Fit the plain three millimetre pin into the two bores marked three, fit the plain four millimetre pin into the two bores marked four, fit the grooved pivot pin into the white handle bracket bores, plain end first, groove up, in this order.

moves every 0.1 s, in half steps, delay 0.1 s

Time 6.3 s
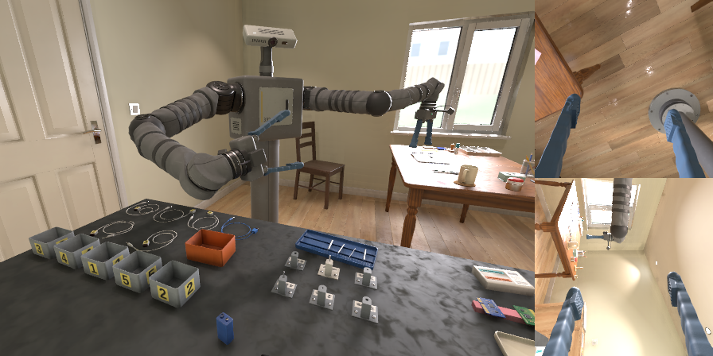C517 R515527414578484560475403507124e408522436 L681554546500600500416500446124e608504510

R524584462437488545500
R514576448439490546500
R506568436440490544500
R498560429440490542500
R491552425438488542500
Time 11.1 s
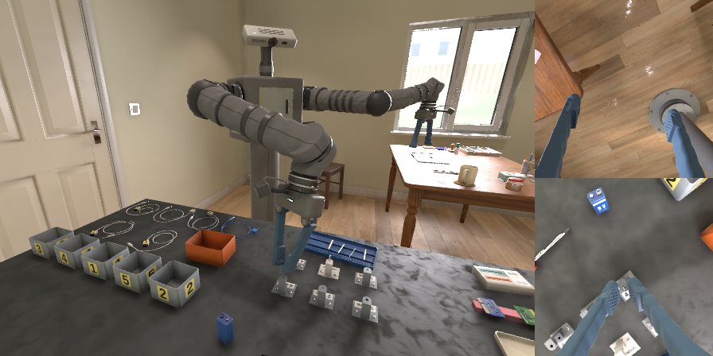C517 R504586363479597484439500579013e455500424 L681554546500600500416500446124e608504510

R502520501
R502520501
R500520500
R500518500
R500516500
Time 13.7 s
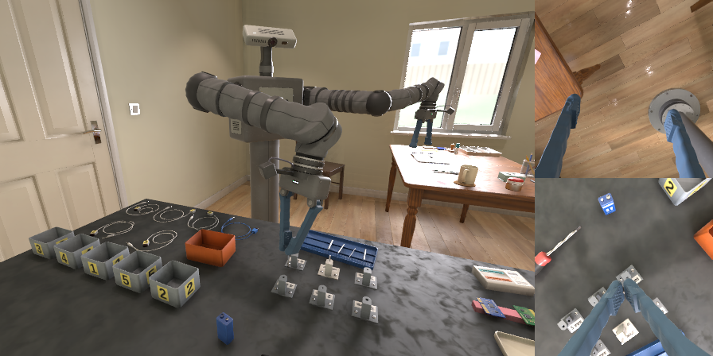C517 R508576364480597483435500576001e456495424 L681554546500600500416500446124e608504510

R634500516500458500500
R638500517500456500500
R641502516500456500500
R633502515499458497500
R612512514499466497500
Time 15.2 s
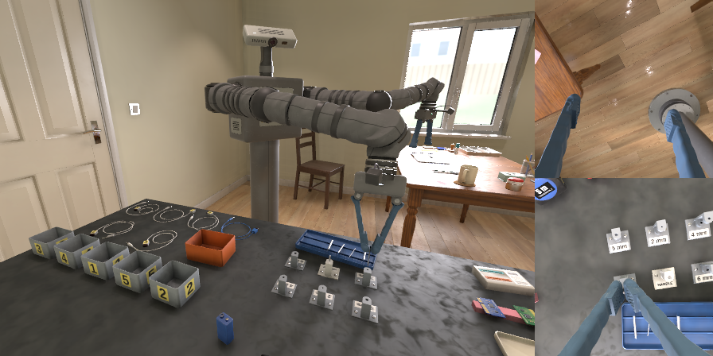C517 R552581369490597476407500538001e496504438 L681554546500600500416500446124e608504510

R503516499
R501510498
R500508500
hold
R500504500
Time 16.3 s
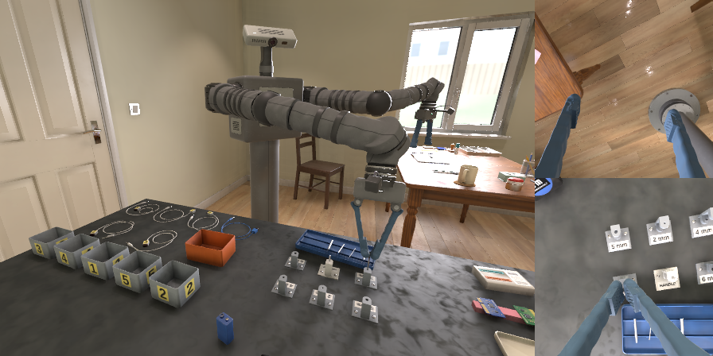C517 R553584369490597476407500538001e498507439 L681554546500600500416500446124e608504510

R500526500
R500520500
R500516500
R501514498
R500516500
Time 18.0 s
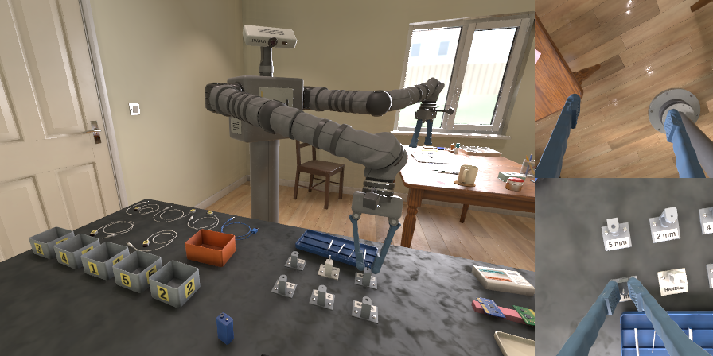C517 R553592369490597476407500538013e502513443 L681554546500600500416500446124e608504510

R500484500
R498468499
R496456501
R483456507500506500500
R459470515500516500500
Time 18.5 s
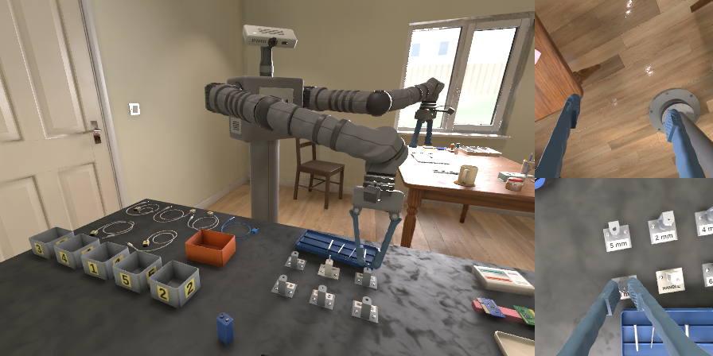C517 R553588369490597476407500538013e498509440 L681554546500600500416500446124e608504510

R430486528500526500500
R407498539503534499500
R407502539503534499500
R425508531502528501500e417492470
R453510519502518501500
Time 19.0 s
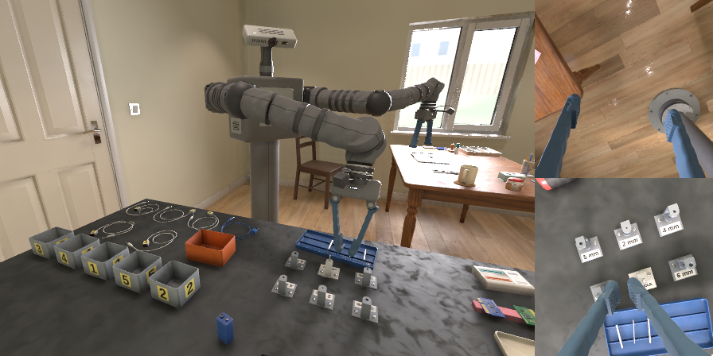C517 R539584375487597478416501554013e477500429 L681554546500600500416500446124e608504510

R477510511502510501500
hold
R497504501
hold
hold
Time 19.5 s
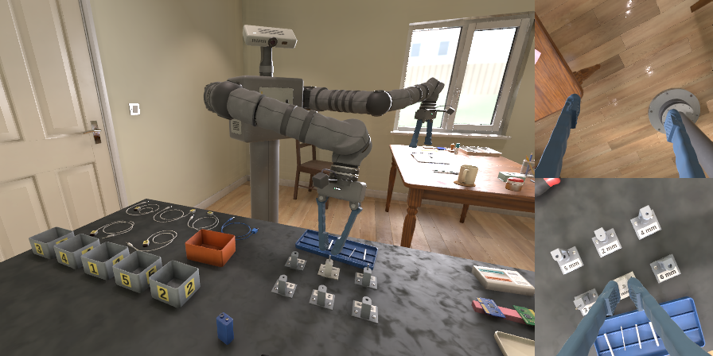C517 R533586377485597479420500560013e470501427 L681554546500600500416500446124e608504510

hold
R500508500
R502514501
R502520501
R503522499
R503522499
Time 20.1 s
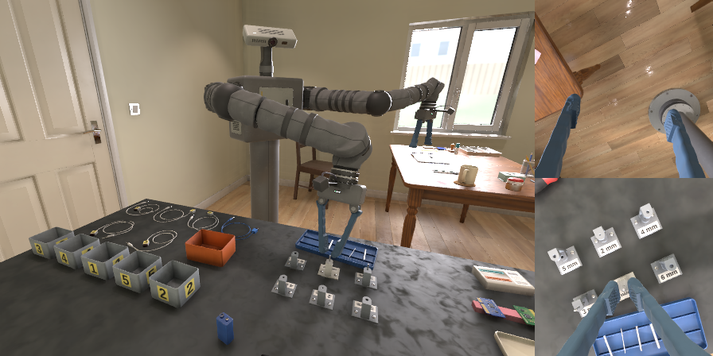C517 R533588377484597480420500560013e471502427 L681554546500600500416500446124e608504510

R502520501
R502516501
R500510500
hold
hold
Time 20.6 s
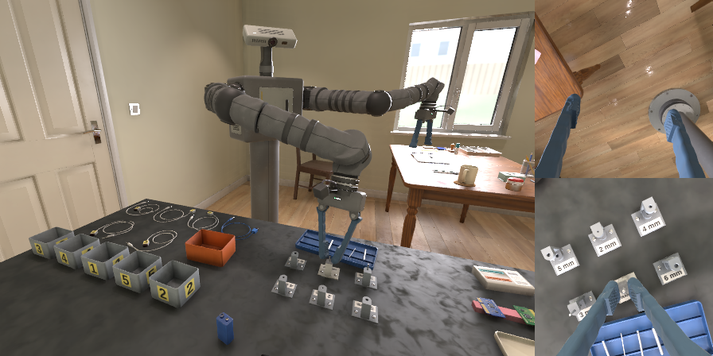C517 R533592377484597480420500560013e472504427 L681554546500600500416500446124e608504510

R500500500500500500487
hold
hold
hold
hold
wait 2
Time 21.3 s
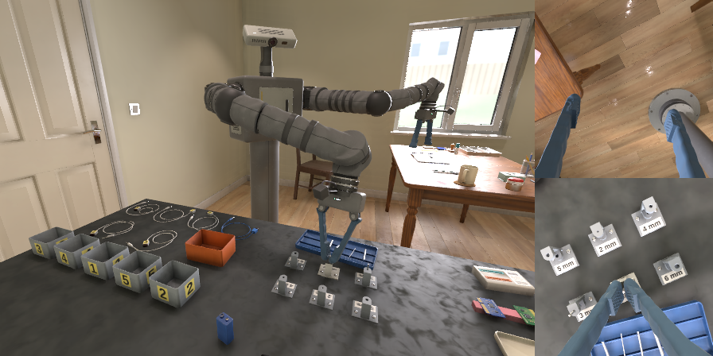C517 R533592377484597480420500560002e472505427 L681554546500600500416500446124e608504510

hold
R500490500
R500478500
R500458500
R500446500
R500438500
R496436499
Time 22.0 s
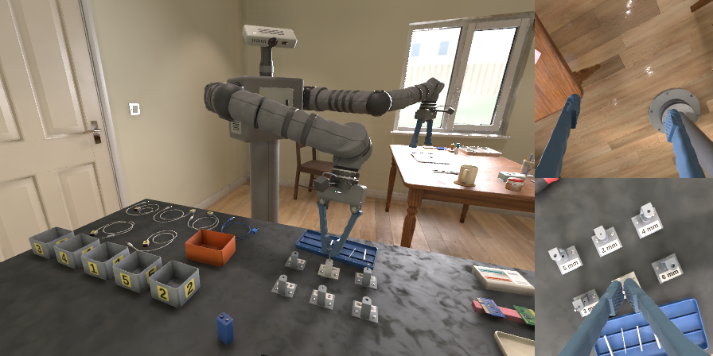C517 R533586377485597479420500560002e471501427 L681554546500600500416500446124e608504510

R480448491
R458462481
R427480466
R404492453
R388500445
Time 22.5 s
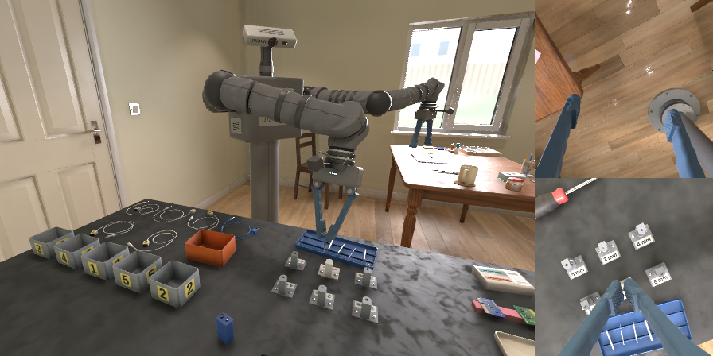C517 R527576375484597479420500560002e465494425 L681554546500600500416500446124e608504510

R388504445
R407512456
R435520468
R464524483499500502500
R484520492
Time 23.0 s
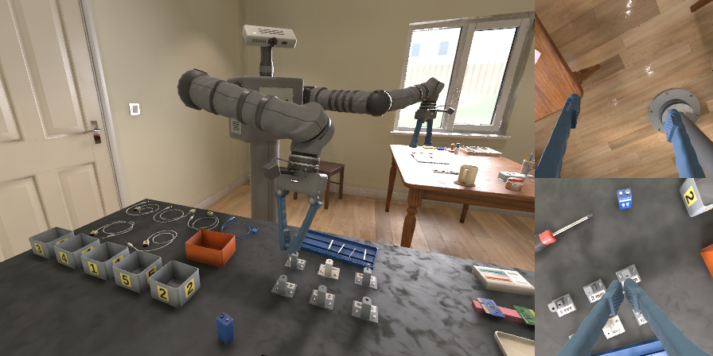C517 R506577364485597480420500560002e449494424 L681554546500600500416500446124e608504510

hold
hold
hold
R502510501
R504520499
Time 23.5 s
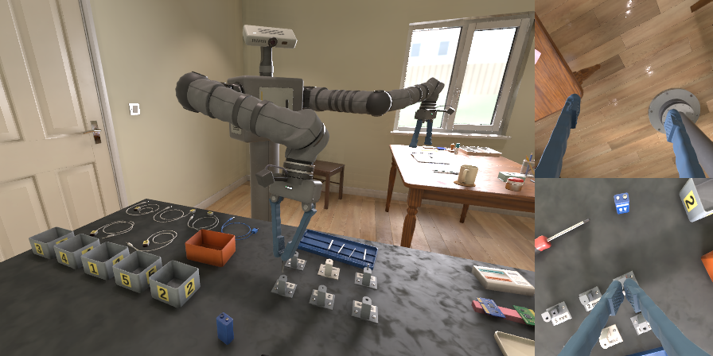C517 R504580363484597479420500560002e449496424 L681554546500600500416500446124e608504510

R504522499
R503518499
R500510500
R500508500
hold
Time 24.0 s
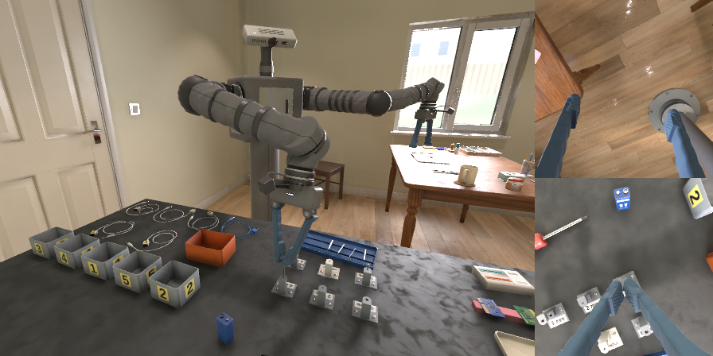C517 R505583363484597479420500560002e450498424 L681554546500600500416500446124e608504510

R500502500
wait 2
R500510500
R500520500
R500528500
R500526500
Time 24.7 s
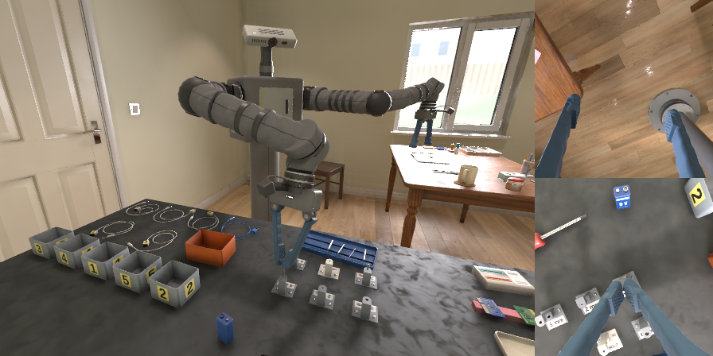C517 R505585363484597480420500560002e450499424 L681554546500600500416500446124e608504510

R500520500
R500516500
R500516500
R500518500
R500522500
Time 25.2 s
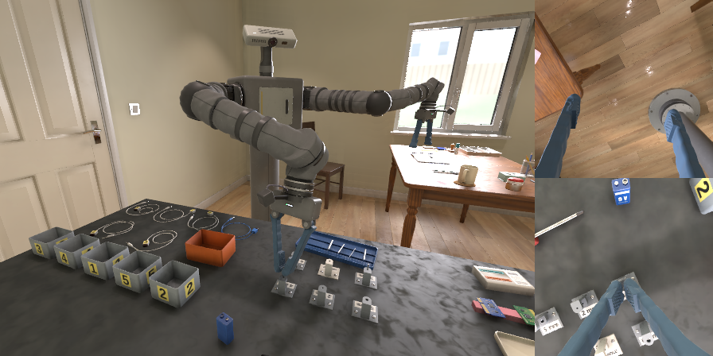C517 R505589363484597479420500561002e451501424 L681554547500600500416500446124e608504510

R500524500
hold
hold
R498514499
R497506497
R501490496
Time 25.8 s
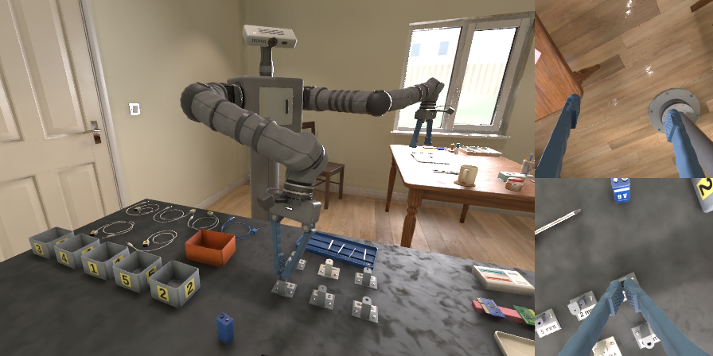C517 R504592363484597480420499560002e451502424 L681554546500600500416500446124e608504510

R503486499
R504496501
R503496503
R499496504
hold
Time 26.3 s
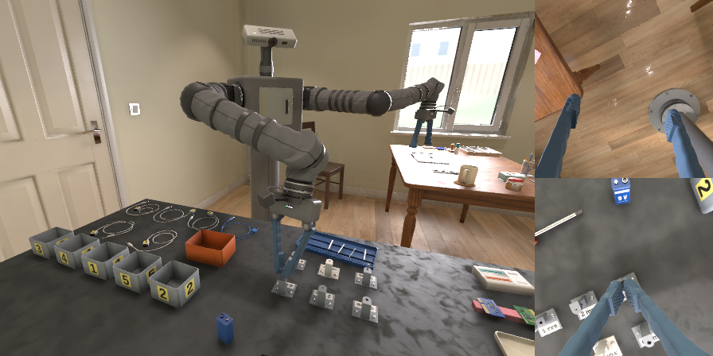C517 R504590363484596479420500561002e451501424 L681554546500600500416500446124e608504510

R497498501
R500500500
hold
hold
hold
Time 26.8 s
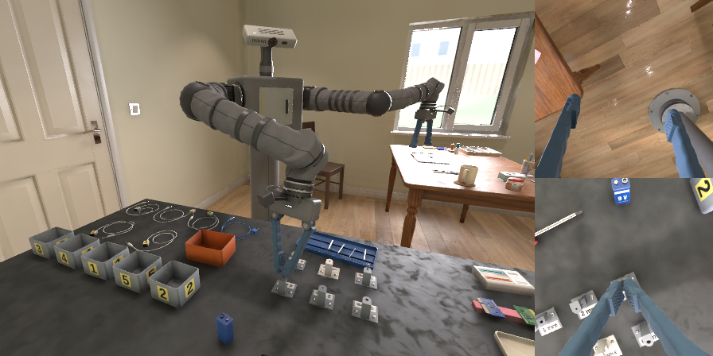C517 R504590363484597479420500560002e451501424 L681554546500600500416500446124e608504510

R500506500
R500512500
R500516500
R500512500
hold
hold
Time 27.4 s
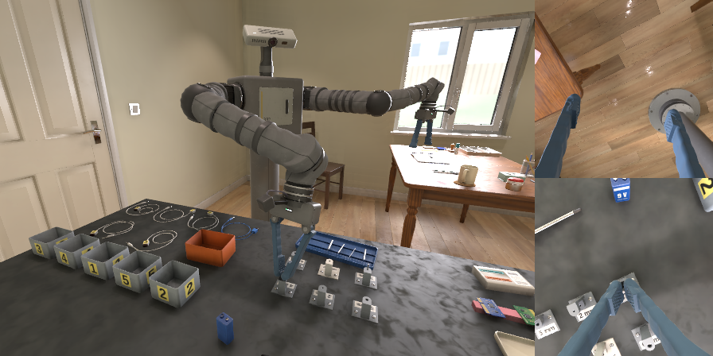C517 R504592363484597479420500560002e451502424 L681554546500600500416500446124e608504510

R500502500
hold
R500502500500500500510
R500502500500500500504
hold
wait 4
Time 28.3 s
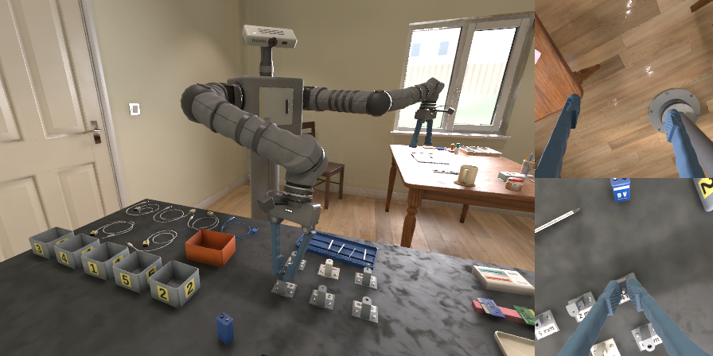C517 R504592363484597479420500560010e451503424 L681554546500600500416500446124e608504510

hold
R500494500
R500484500
R500470500
R502456501503500499500
R512456508506500496500
R528470523514500490500
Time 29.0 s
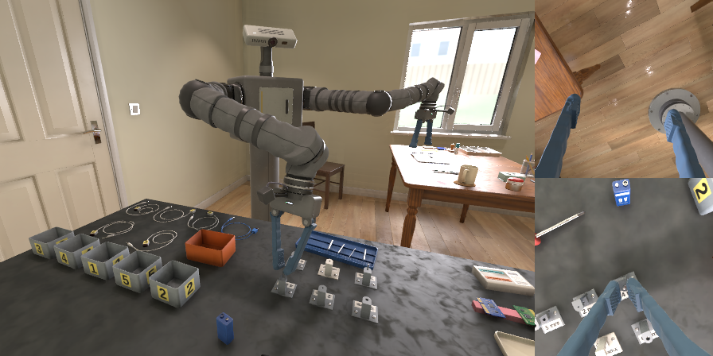C517 R505587364484597480420500560010e450500424 L681554546500600500416500446124e608504510

R546486538521498484500
R562496552529498478500
R572500560535498474500
R577500564537498473500
R581500565538498471500
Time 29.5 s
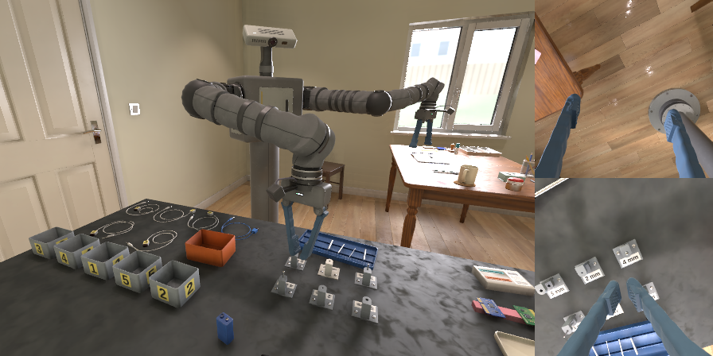C517 R516584373498600498420500559010e452500424 L681554546500600500416500446124e608504510

R580500567538498471500
R579500564538498471500
R578500566540498472500
R577508564537498473500
R577518564537498473500
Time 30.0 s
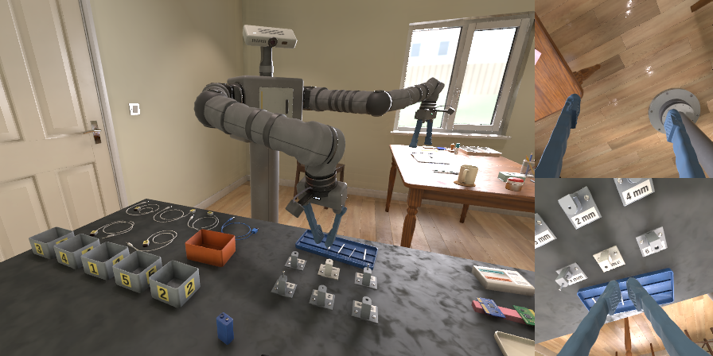C517 R533584387518595526419500558010e459506425 L681554546500600500416500446124e608504510

R567536556531498477500
R553548542526498482500
R532548529517500487500
R516538514
R505522504
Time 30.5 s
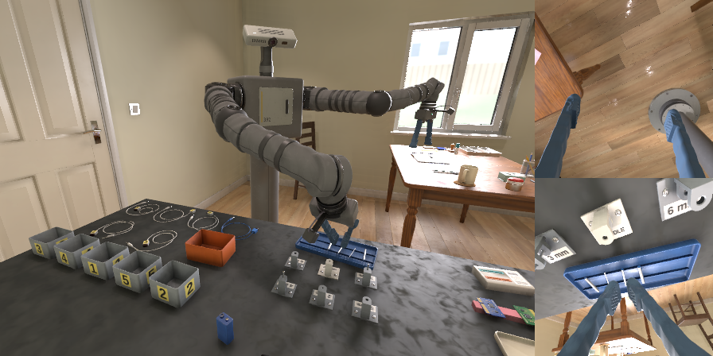C517 R545592397531584545418500557010e471517429 L681554546500600500416500446124e608504510

R502510501
hold
hold
hold
R508506513
R518514528500498500500
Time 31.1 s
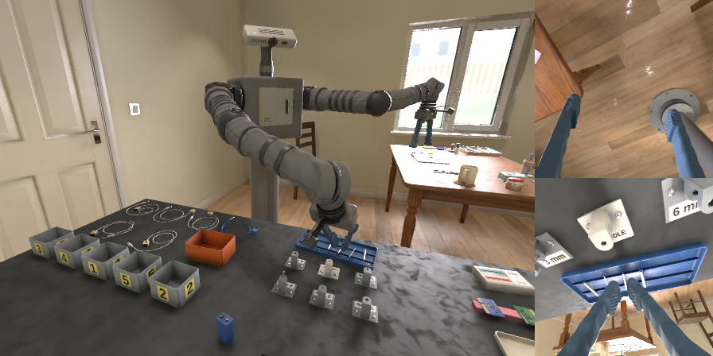C517 R545594397531584545418500557010e473519430 L681554546500600500416500446124e608504510

R526520541
R526520539
R520518528
R510518514
R502512505
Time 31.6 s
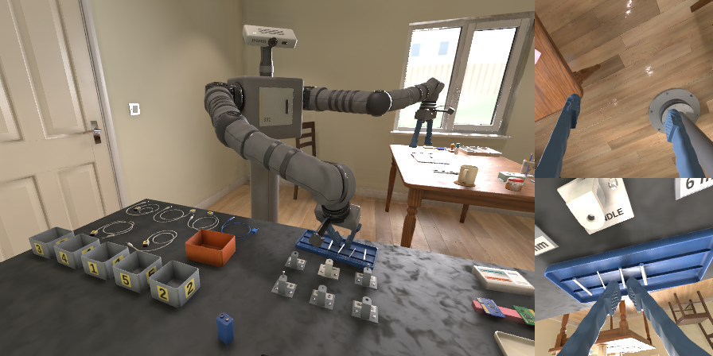C517 R550597404531584545418500557010e471521430 L681554546500600500416500446124e608504510

R499508502
hold
R500502500
hold
R500500500500500500490
R500500500
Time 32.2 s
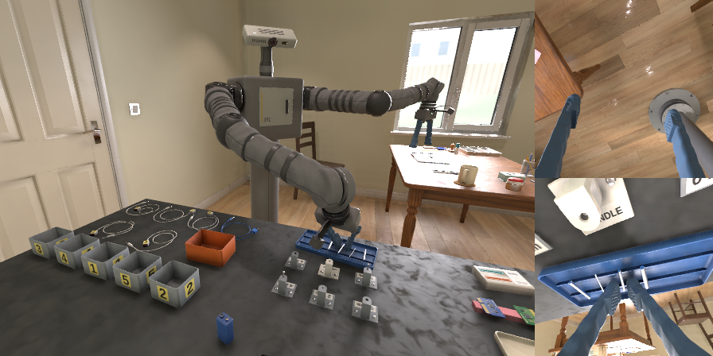C517 R550599404531584545418500557010e471522430 L681554546500600500416500446124e608504510

hold
hold
hold
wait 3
R499498497
R496498492
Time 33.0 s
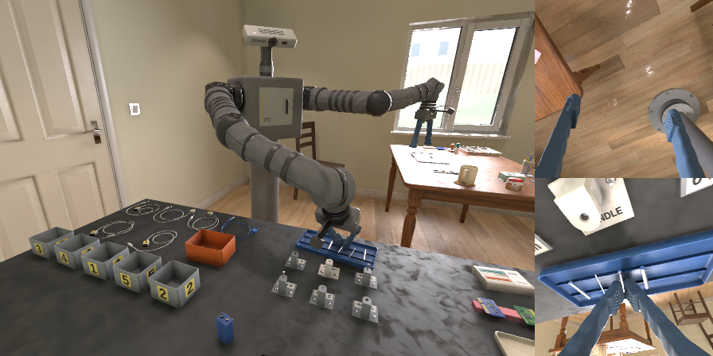C517 R550599404531584545418500557001e471522430 L681554546500600500416500446124e608504510

R492498487
R489498483
R490500488
R494502494500500500510
R497504497499500502504
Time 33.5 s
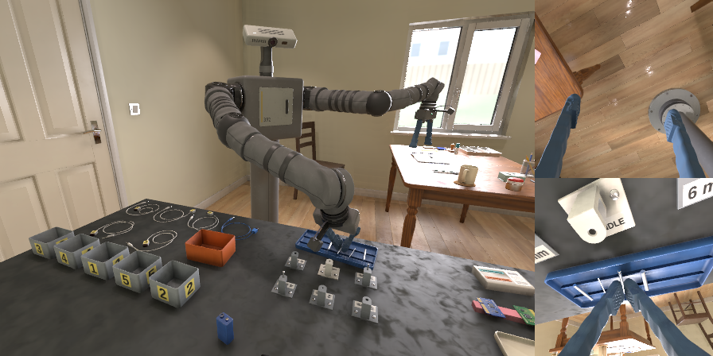C517 R549599402531584545418500557000e472521430 L681554546500600500416500446124e608504510

R498504499
hold
hold
hold
hold
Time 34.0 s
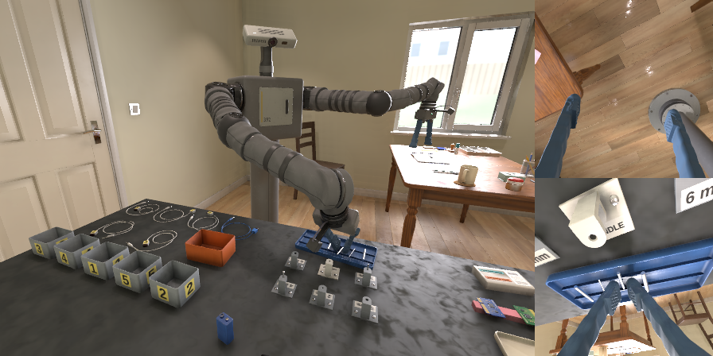C517 R548599402531584545418499557010e473521430 L681554546500600500416500446124e608504510

R502494501
R501488498
R491488488
R483492477
R477502469
R480506472
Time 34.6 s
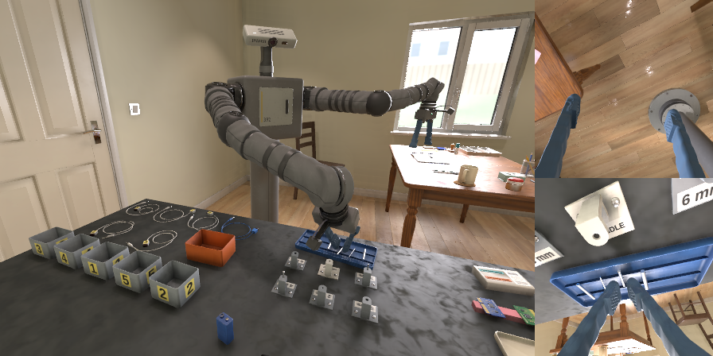C517 R547598400530584545418500557010e473520430 L681554546500600500416500446124e608504510

R488510481
R493510489
R497508497
hold
hold
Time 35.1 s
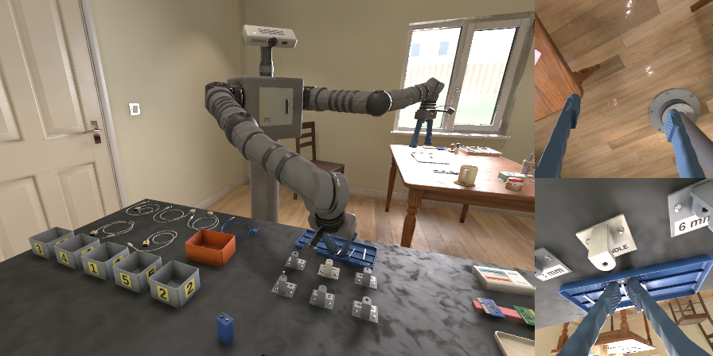C517 R545599396531584545418499557010e478521432 L681554546500600500416500446124e608504510

hold
hold
R503500499
R504500499498500499490
hold
hold
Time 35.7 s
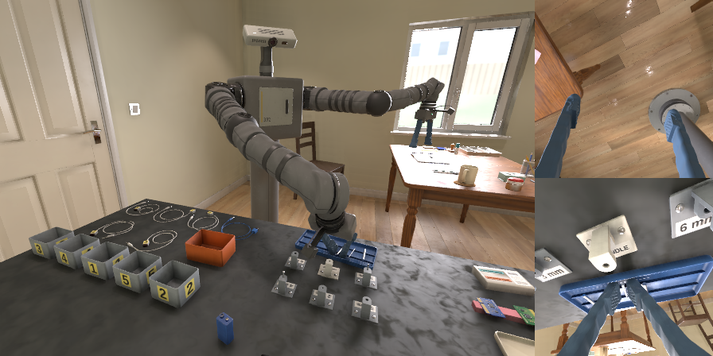C517 R545599396531584545418500557010e478521432 L681554546500600500416500446124e608504510

hold
hold
hold
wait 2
R500490500
R498478499
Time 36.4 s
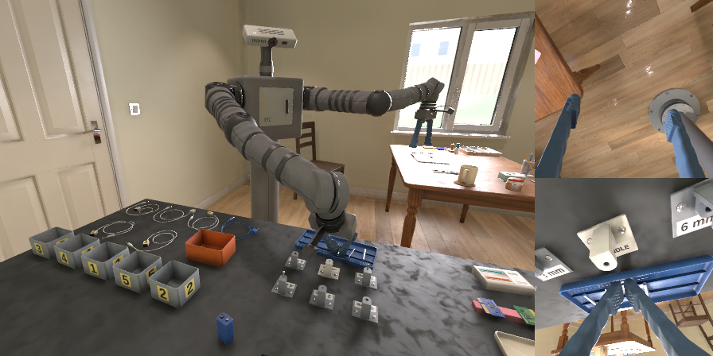C517 R545599396531584544418500557002e477521432 L681554546500600500416500446124e608504510

R498460499
R498446499497500501500
R494432492491500507500
R490428486480500514500
R486438480471500522500
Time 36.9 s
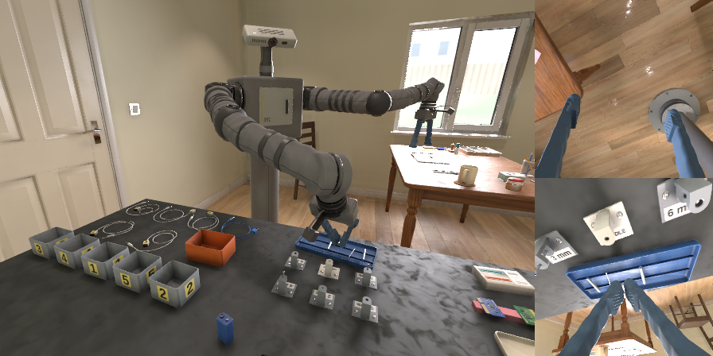C517 R544589395529586542418500557002e471516429 L681554546500600500416500446124e608504510

R484454479466502524500
R485470478463502525500
R485480478463502527500
R485486476462500529500
R485486476462500529500
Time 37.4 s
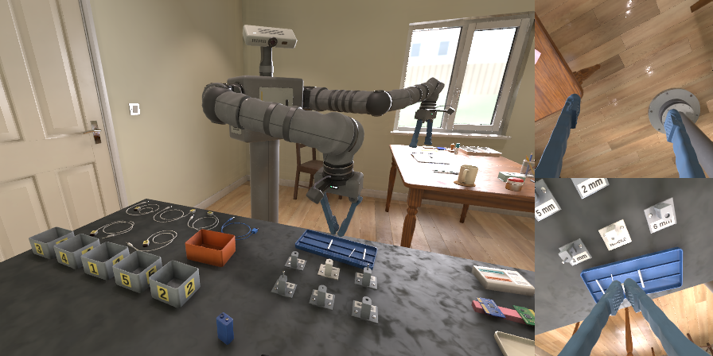C517 R541581391512598517418500558002e465504425 L681554546500600500416500446124e608504510

R487488478460500528500e514468503
R487488478460502528500
R488490481460502528500
R488490479462502529500
R488490481462502529500
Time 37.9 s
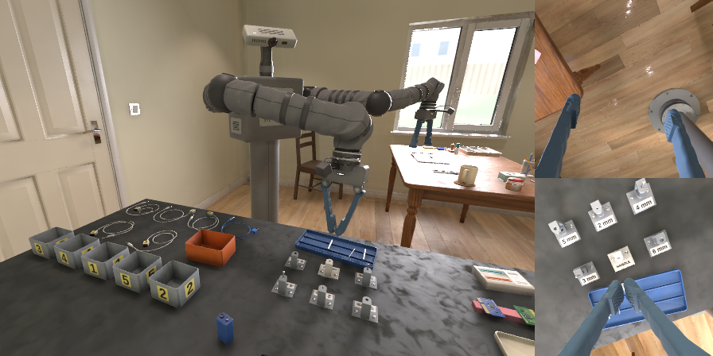C517 R538578386491599488419500559002e468496426 L681554546500600500416500446124e608504510

R488492481462502529500
R488492481460500528500
R487494483462500529500
R489494483462500529500
R490496481462502529500
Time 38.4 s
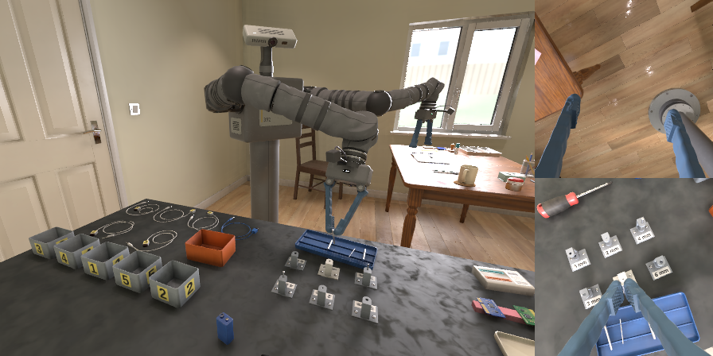C517 R535577382471588462419500559002e478491429 L681554546500600500416500446124e608504510

R490498481463502527500
R489504483463502525500
R493514489471500522500
R496526492479500516500
R498526495488500509500
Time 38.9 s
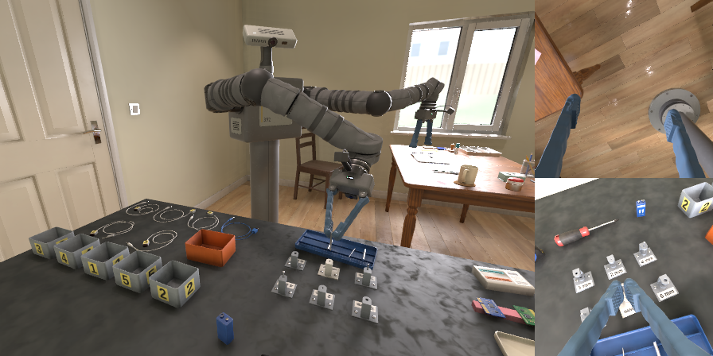C517 R533578378456569442420500560002e490492434 L681554546500600500416500446124e608504510

R499522497
hold
R500506500500500500500
hold
hold
R500508500
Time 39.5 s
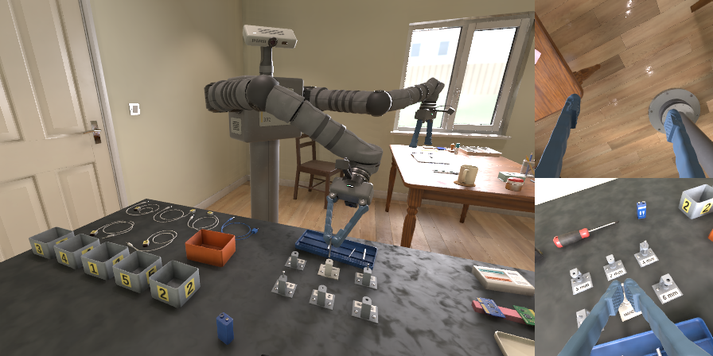C517 R533581378454565440420500560002e493496436 L681554546500600500416500446124e608504510

R502514501
R502518501
R502514501
R500510500
R500508500
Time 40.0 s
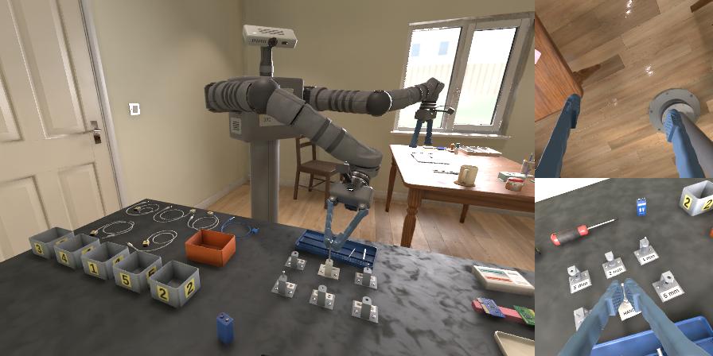C517 R533584378454565440420500560002e494498437 L681554546500600500416500446124e608504510

hold
hold
hold
hold
R502506501511500493500
R501510503521500484500
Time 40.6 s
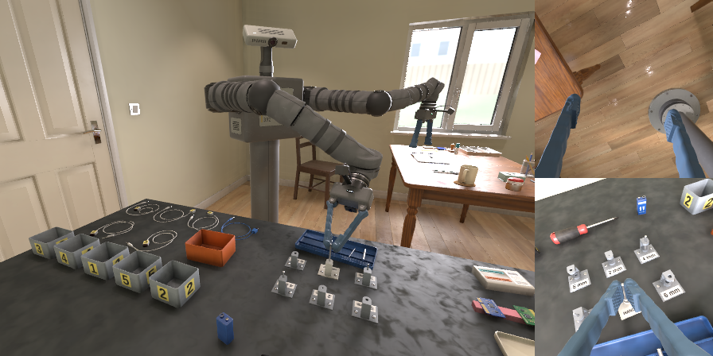C517 R533585378454565440420500560002e494499437 L681554546500600500416500446124e608504510

R503512503529500478500
R503512503530500475500
R503514503532500475500
R503514503531500477500
R501510503523500483500
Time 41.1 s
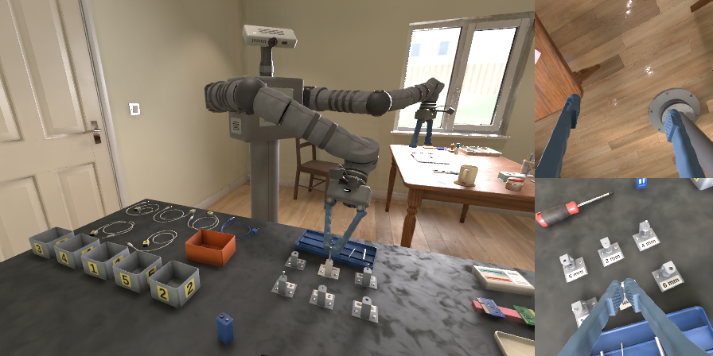C517 R534587378466583455420500560002e485498432 L681554546500600500416500446124e608504510

hold
hold
hold
R500504500
R500508500
R500510500
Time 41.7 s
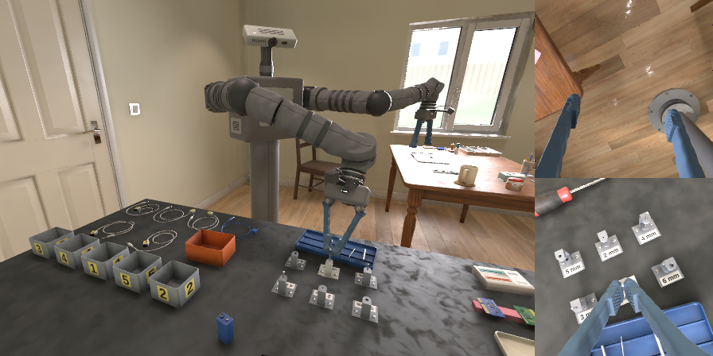C517 R534588379471587461420500560002e481499430 L681554546500600500416500446124e608504510

R500510500
R500514500
R500518500
R500516500
R500512500
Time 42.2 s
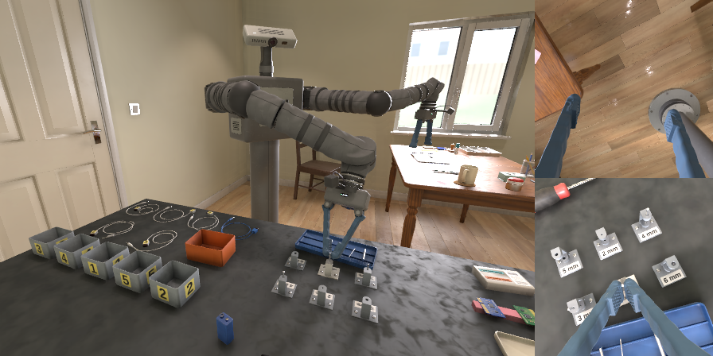C517 R534591379471588462420500560002e481501430 L681554546500600500416500446124e608504510

hold
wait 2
R500502500500500500510
R500502500500500500507
hold
hold
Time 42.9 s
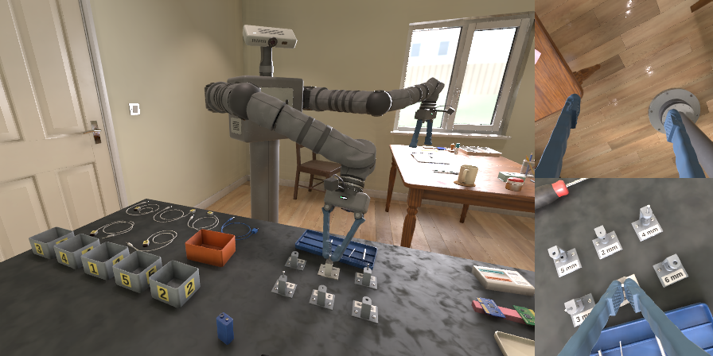C517 R534592379471587461420500560002e482501430 L681554546500600500416500446124e608504510

hold
hold
R500494500500500500537
R500484500
R500464500
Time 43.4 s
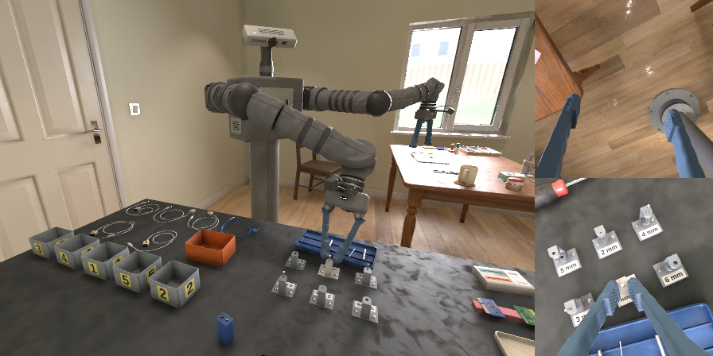C517 R534592379471587461420500560013e482502430 L681554546500600500416500446124e608504510

R501444503e489468496
R504430506
R510428514
R518436521
R522446529503500499500
